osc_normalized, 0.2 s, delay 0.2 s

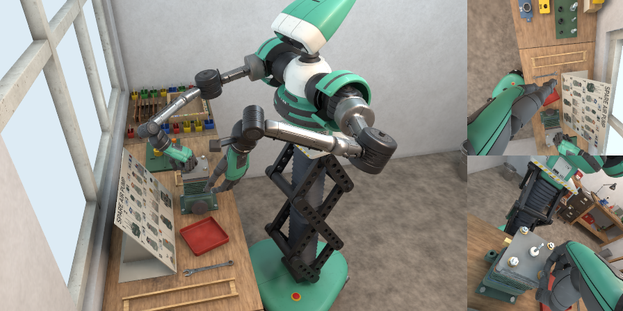R 487 -58 194, -1 0 -100, -92 39 1, 3, tips 18 33 107, 19 59 108, 6 43 74, -10 40 66, -21 39 60. L 501 302 450, 32 -85 -41, 8 -41 91, 10, tips 69 -88 87, 29 -109 120, 5 -116 127, -18 -110 121, -41 -93 104. Base. Camera 769 1110 1057, -32 -77 -56, -91 40 -4

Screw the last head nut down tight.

[0.004, 0.000, -0.001, -0.004, 0.001, -0.487, 1.00, 0.003, 0.052, -0.023, 0.008, -0.042, -0.032, 0.000, 0.000, -0.020, 0.000, 0.000, -0.016, -0.002, 0.000, -0.020, 0.000, 0.000, 0.000, 0.000, 0.000, 0.000, 0.80, 0.000, 0.000, 0.000, 0.000, 0.000, 0.000, 0.000, 0.000, 0.000, 0.000, 0.000, 0.000, 0.000, 0.000, 0.000, 0.000, 0.000, 0.000]
